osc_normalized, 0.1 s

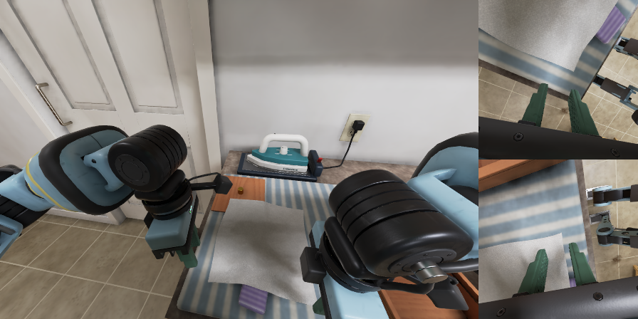R 329 -106 934, 2 0 -100, -100 1 -2, 31. L 357 125 947, -10 -13 -99, -96 -23 13, 30. Base. Head 8 35. Camera 220 13 1271, 81 12 -58, 15 -99 0

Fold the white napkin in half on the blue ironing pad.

[0.000, 0.000, 0.000, 0.000, 0.000, 0.000, 0.44, -0.022, -0.049, -0.002, 0.032, -0.039, -0.068, 0.45, 0.000, 0.000, 0.000, 0.000, 0.000]
